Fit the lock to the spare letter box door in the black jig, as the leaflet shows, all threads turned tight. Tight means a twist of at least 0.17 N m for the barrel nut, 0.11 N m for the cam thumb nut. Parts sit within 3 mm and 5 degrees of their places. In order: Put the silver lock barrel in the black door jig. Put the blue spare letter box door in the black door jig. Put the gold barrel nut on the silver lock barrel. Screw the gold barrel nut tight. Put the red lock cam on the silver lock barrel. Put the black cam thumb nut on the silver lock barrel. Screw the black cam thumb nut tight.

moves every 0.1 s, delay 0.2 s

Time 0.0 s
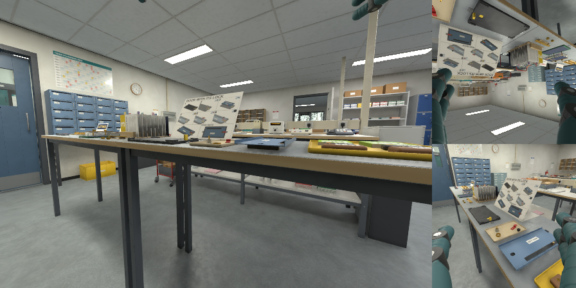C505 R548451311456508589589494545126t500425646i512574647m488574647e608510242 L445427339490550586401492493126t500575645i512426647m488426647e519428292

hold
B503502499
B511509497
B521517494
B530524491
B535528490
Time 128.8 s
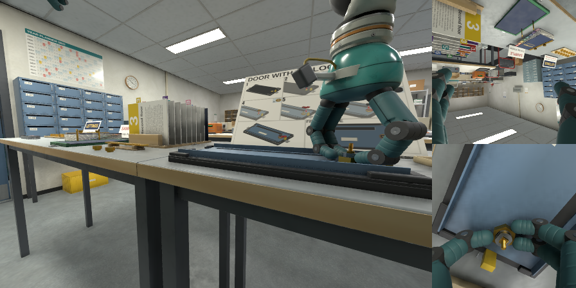C505 R547513302500600500491500600019t500480630i512515631m488517631e602459252 L399433336491550586400492495126t500575645i512426647m488426647e477405303

R500501500t500502498i500498499m500497498
Rt500509496i500495497m500493497
Rt500513494i500493495m500490495
Rt500511495m500492496
Rm500491496
Ri500492495
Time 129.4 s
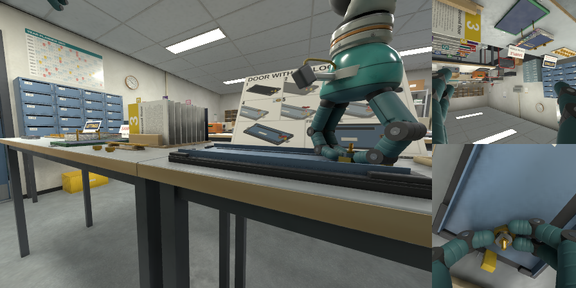C505 R547513302500600500491500600017t500481629i512513631m488517631e602459252 L399433336491550586400492495126t500575645i512426647m488426647e477405303

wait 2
R500500500501507500500
R500500500501513500500
R501500500500515500500
R501500500500516500500t500511494i500492495m500489495
R501500500500516500500t500512494i500491495m500487494
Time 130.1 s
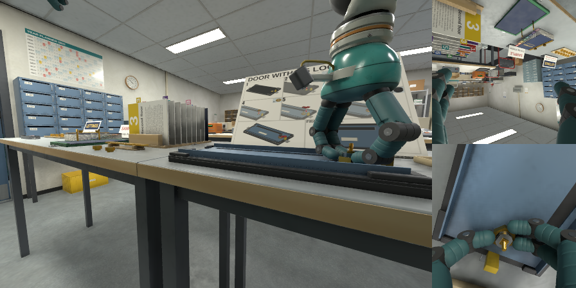C505 R547513302500600500504500600016t500481629i512512630m488517631e602459252 L399433336491550586400492495126t500575645i512426647m488426647e477405303

R501500500500516501500t500513493i500491494m500486493e500495499
R501500500500516501500m500485493
R502500500500516500500i500492495
R502500500500511500500
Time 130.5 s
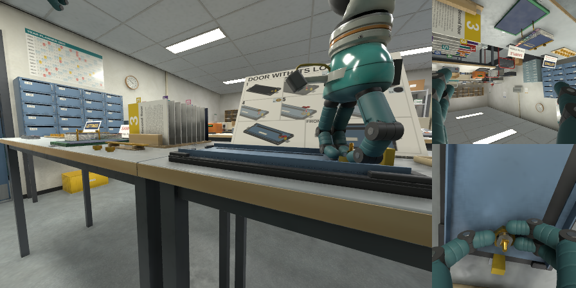C505 R547513302500600500529500596016t500481629i512510630m488519631e602458252 L399433336491550586400492495126t500575645i512426647m488426647e477405303

R502501500
hold
hold
R502501500500507500500i500494496m500483491
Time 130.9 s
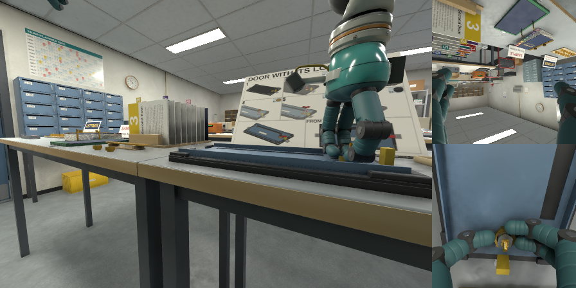C505 R547513302500600500537500593016t500481629i512509629m488519632e602457252 L399433336491550586400492495126t500575645i512426647m488426647e477405303

R502501500500512500500
R502501500500514500500
R502501500500515500500
R502501500500515500500i500497499m500482491
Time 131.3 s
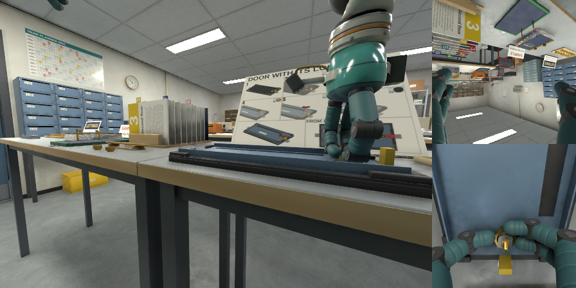C505 R547513303500600500547500588015t500481629i512508628m488520632e601457252 L399433336491550586400492495126t500575645i512426647m488426647e477405303

R502501500500514500500
R502501500500509500500t500514492i500500501m500481490
Rt500515492i500499501m500480490
hold
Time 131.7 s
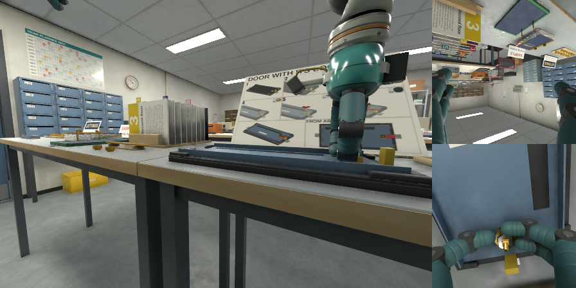C505 R547513303500600500563500577013t500482629i512505627m488520632e601457252 L399433336491550586400492495126t500575645i512426647m488426647e477405303

hold
R502502499500506500500i500500501m500479488
R502502500500513500500
R503502500500515500500
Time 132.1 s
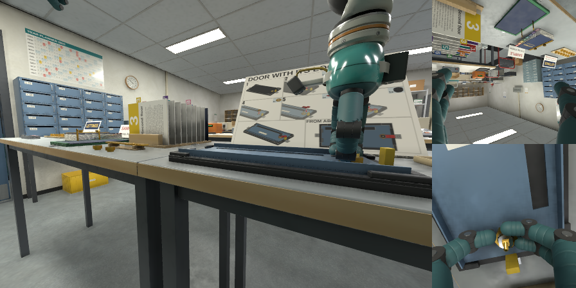C505 R547513303500600500565500576012t500482630i512504627m488520632e601457252 L399433336491550586400492495126t500575645i512426647m488426647e477405303

R503502499500516500500i500502502
R503502499499516500500
R503501499499516500500t500514491i500503503m500477487e501496499
R503501499500516500500
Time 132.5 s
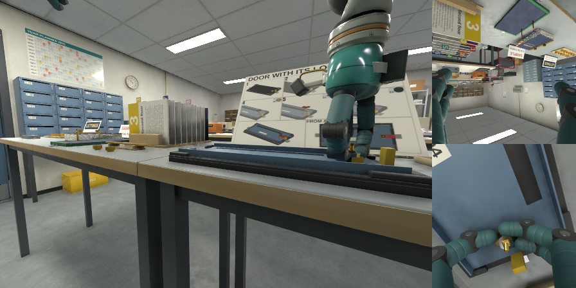C505 R547513303500600500582500557009t500484629i512502627m488519632e601456252 L399433336491550586400492495126t500575645i512426647m488426647e477405303

R503501499500515500500t500514491i500505505
R503501498500510500500
R500500500500498500500
Ri500508505
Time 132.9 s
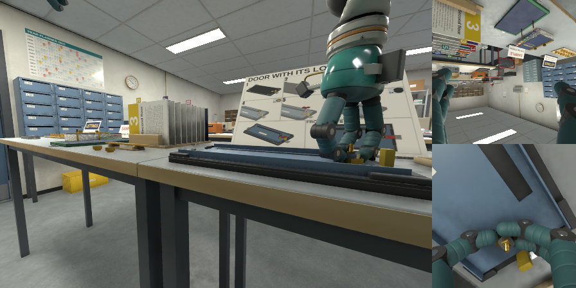C505 R547513303500600500591500541008t500484629i512500627m488520632e601455252 L399433336491550586400492495126t500575645i512426647m488426647e477405303

hold
R501501499
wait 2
R502502498500504500500
R504503498499506500500i500507505m500477486
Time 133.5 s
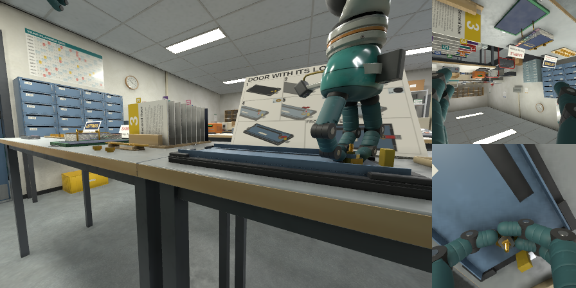C505 R547513303500600501589500545009t500484630i512501627m488520632e601456252 L399433336491550586400492495126t500575645i512426647m488426647e477405303

R504503497499505500500
Ri500508506
hold
hold
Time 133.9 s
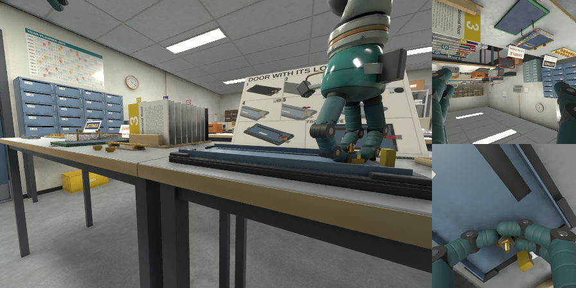C505 R547513303500600501592500540008t500485629i512501627m488520632e601456252 L399433336491550586400492495126t500575645i512426647m488426647e477405303

R501500499500500500500i500509507
hold
hold
hold
R500500500500500500500i500510507m500476485
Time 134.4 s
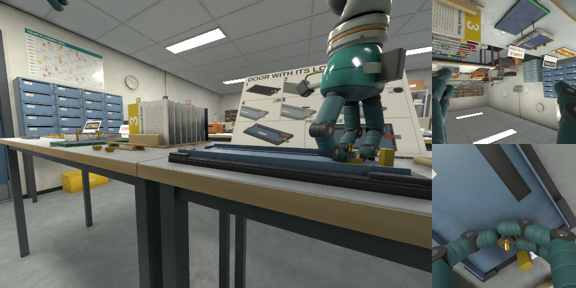C505 R547513303500600501591500541008t500485630i512501628m488520632e601456252 L399433336491550586400492495126t500575645i512426647m488426647e477405303

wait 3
Rt500510494i500506504m500484492
Rt500503498i500502501m500494497
Rt500499500i500501500m500501500
Rt500497500i500503500m500502500
Rt500496500i500504500m500503500
Rt500495500i500507501m500504500
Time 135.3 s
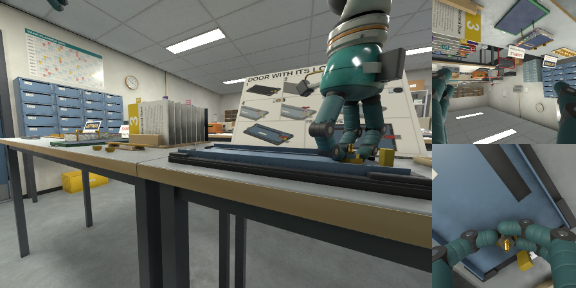C505 R547513304499600501591500541010t500484629i512502628m488521632e601456252 L399433336491550586400492495126t500575645i512426647m488426647e477405303

Rt500495500i500518502m500506499
Rt500498500i500520502m500503498
Ri500519502m500498499
Ri500507501m500495499
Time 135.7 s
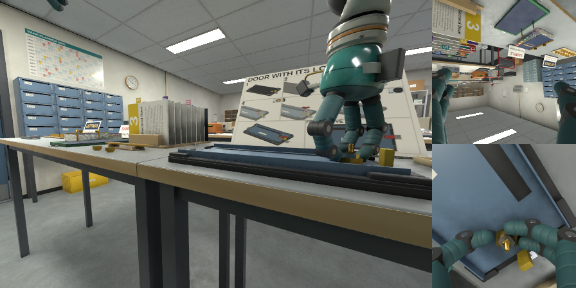C505 R547513304500600501591500541023t500479629i512512629m488526632e601456252 L399433336491550586400492495126t500575645i512426647m488426647e477405303

R500499500t500495501i500504501m500499500
R502497498499501500500t500495500
R503493498499502500500i500501500
R502488499
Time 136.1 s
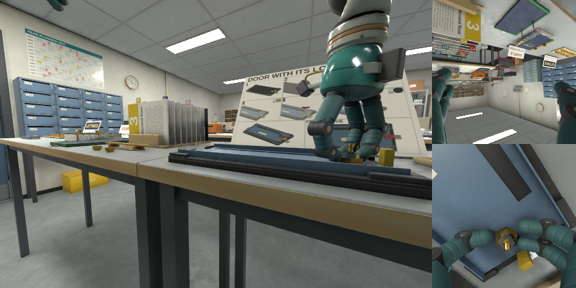C505 R547513303500600501591500541030t500477630i512524631m488523631e601456252 L399433336491550586400492495126t500575645i512426647m488426647e477405303

R501484500
R500481500
R500481499
R500482500
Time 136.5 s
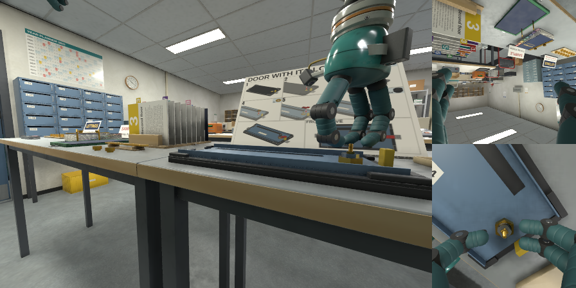C505 R547506303500600500592500539034t500474630i512525631m488525631e601452251 L399433336491550586400492495126t500575645i512426647m488426647e477405303

R500485500
R500492500
R500498500
hold
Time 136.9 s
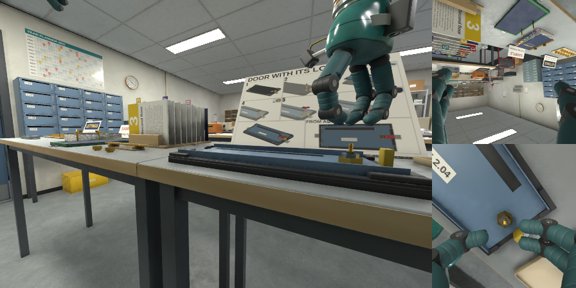C505 R547500303500600500592500539034t500474630i512525631m488525631e600449251 L399433336491550586400492495126t500575645i512426647m488426647e477405303

hold
R500500500m500501500
Rt500494507i500507506m500507506
Rt500480515i500523515m500523515
Rt500464516i500534516m500534516
Rt500459509i500538510m500537510
Rm500525503
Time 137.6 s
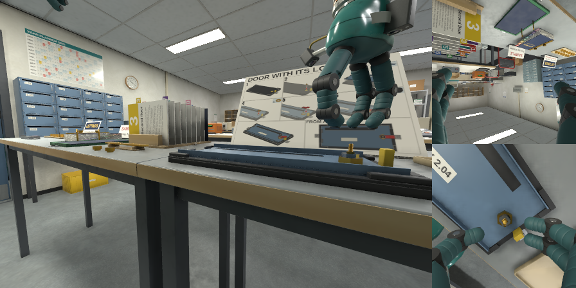C505 R547500303500600500592500539058t500462640i512538641m488538642e600449251 L399433336491550586400492495126t500575645i512426647m488426647e477405303

Rt500484499
Ri500508499m500508499
hold
R502499500501499499500t500506500i500495500m500497499
R512497500503496499500t500512500i500488500m500489500
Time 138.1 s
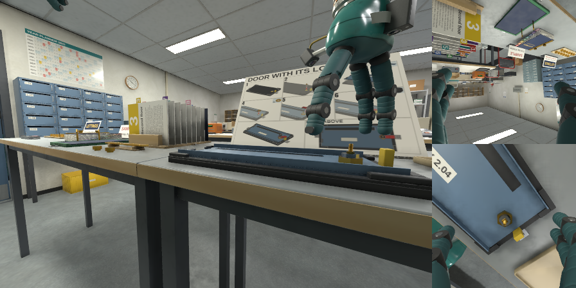C505 R547500303500600500592500539126t500425646i512572647m488572647e600449251 L399433336491550586400492495126t500575645i512426647m488426647e477405303

R522494500506491499500t500512500i500488500
R525493499508484498500t500510499i500490499m500490499
R524494499510478497500t500507499i500489499m500490499
R522494499510473495500t500505500i500489500m500489500e518498477
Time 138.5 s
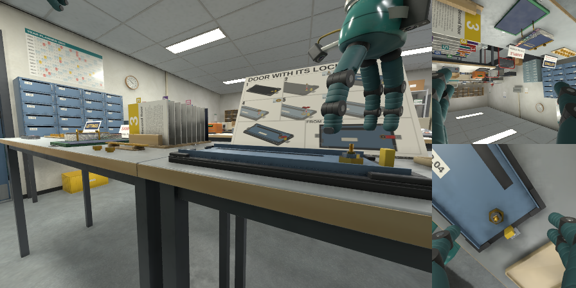C505 R553498303501600505589497545110t500436646i512563647m488564647e604449247 L399433336491550586400492495126t500575645i512426647m488426647e477405303

R522495499510470492500t500505500i500488500m500488500
R522495499509468490500t500506500i500487500m500488500
R522496499508468489500t500508500i500488500m500488500
R523496500505468488500t500509500i500488500m500488500
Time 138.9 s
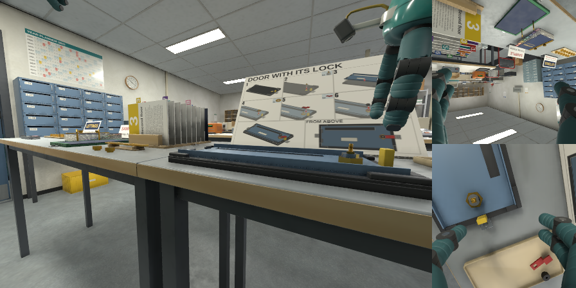C505 R563496303503598521564482575091t500443646i512550647m488552647e611449238 L399433336491550586400492495126t500575645i512426647m488426647e477405303

R523497500502468487500t500509500i500488500m500488500
R523498500499468487500t500509500i500488500m500488500
R524498501497468488500t500509500i500488500m500488500
R524499501494468489500t500509500i500488500m500488500e503499493
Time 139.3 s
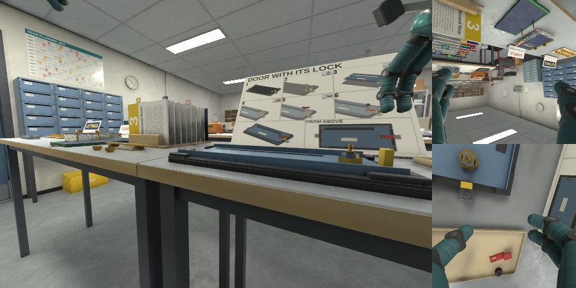C505 R573494303507595531518468593067t500452646i512536647m488538647e617451230 L399433336491550586400492495126t500575645i512426647m488426647e477405303

R524500501490468490500t500512500i500489500m500488500e501498497
R523501501488468492500t500512500i500495500m500495500e499500502
R522502501488468495500t500512500i500496500m500495500
R523502501488469497500t500512500m500497500
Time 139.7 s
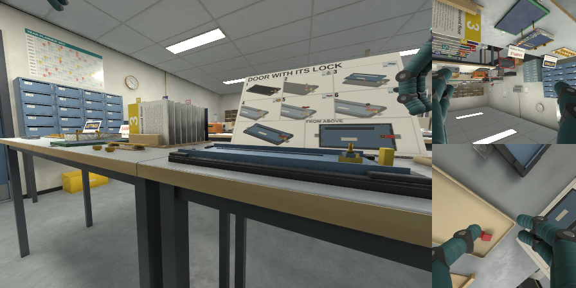C505 R583493303508596526467478592043t500463646i512523647m488524647e618451227 L399433336491550586400492495126t500575645i512426647m488426647e477405303

R523502502488471498500t500503499i500496499m500496499
R523504502489476500500t500509497i500491497m500490497
R522505501490482502500t500502500i500499500m500499500
R520507500493488501500t500510498i500495499m500495499
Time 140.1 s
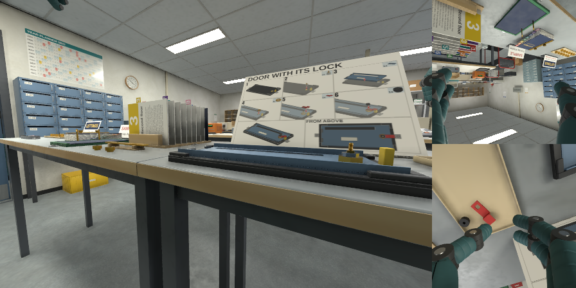C505 R594494303503600508425497566025t500476645i512518646m488519646e617453231 L399433336491550586400492495126t500575645i512426647m488426647e477405303

R515508501497494500500t500500502i500504502m500504502
R508505501499498500500t500503500i500499500m500499500
Rt500498501i500504501m500504501
hold
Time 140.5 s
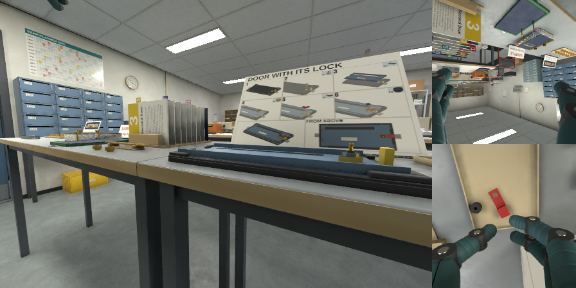C505 R601497303500600500416500554014t500483644i512514645m488515646e617455232 L399433336491550586400492495126t500575645i512426647m488426647e477405303

hold
R499507500501500501500m500501500
R498515500502499503500
R498520500503499504500e506509492
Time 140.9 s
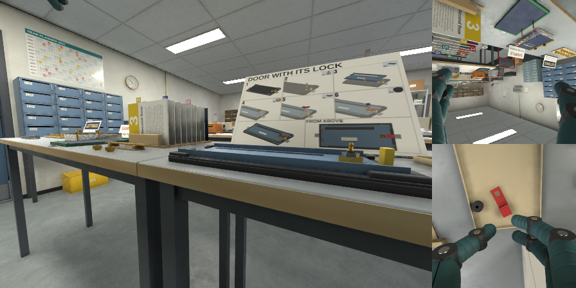C505 R602497303500600500416500554019t500481645i512518646m488518647e617455232 L399433336491550586400492495126t500575645i512426647m488426647e477405303

R499521500503499505500
R499519500503499504500
R499517500
R500513500
